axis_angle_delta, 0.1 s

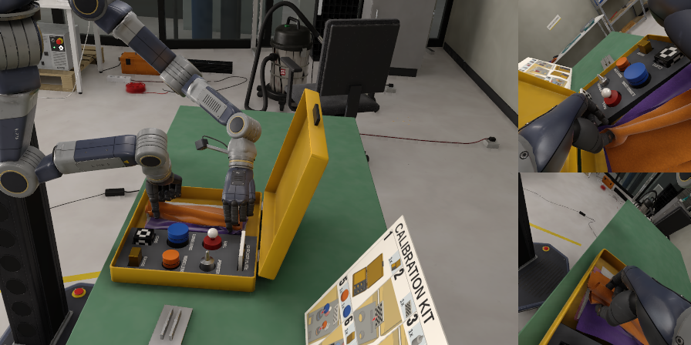R 316 -88 43, 1 -14 -99, -4 99 -14, 6, tips 15 32 124, 16 62 125, 7 44 70, -10 41 64, -21 39 58. L 504 -117 44, 1 -7 -100, -4 100 -7, 4, tips 15 -33 124, 15 -61 125, 7 -44 70, -10 -40 65, -21 -39 58. Base. Camera 629 -1108 771, -6 86 -50, 99 10 6

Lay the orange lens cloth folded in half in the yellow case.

right position: 0.1 -0.9 0.3; rotation: -0.88 0.30 -0.35 0.1; gripper: 1.4; thumb: 0.0 -0.6 0.0; index: -0.1 0.5 0.0; middle: -0.1 0.0 0.2; ring: 0.0 0.0 0.2; little: 0.0 0.0 0.1
left position: 0.0 -0.3 0.2; gripper: 1.0; thumb: 0.1 0.4 0.1; index: -0.1 -0.3 0.0; middle: -0.1 0.0 0.2; ring: 0.0 0.0 0.1; little: 0.0 0.0 0.1
base: 0.0 0.0 0.0
